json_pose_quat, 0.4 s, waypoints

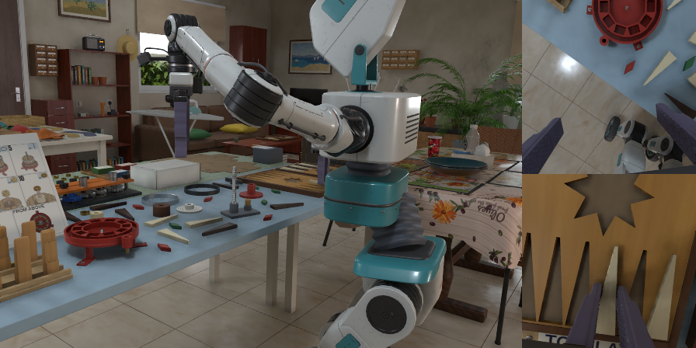R 350 -484 32, 0 0 -100, -17 -99 0, 21. L 360 420 271, 0 0 -100, 56 -83 0, 128. Base. Camera -293 1272 427, 46 -87 -20, -88 -47 3
{"right": {"position": [0.350, -0.484, 0.032], "rotation": [0.001, -0.996, 0.084, 0.002], "gripper": 0.021}, "left": {"position": [0.360, 0.420, 0.271], "rotation": [0.000, -0.956, -0.295, -0.002], "gripper": 0.128}, "base": [0.000, 0.000, 0.000]}

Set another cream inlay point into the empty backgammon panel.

{"right": {"position": [0.350, -0.484, 0.031], "gripper": 0.036}}
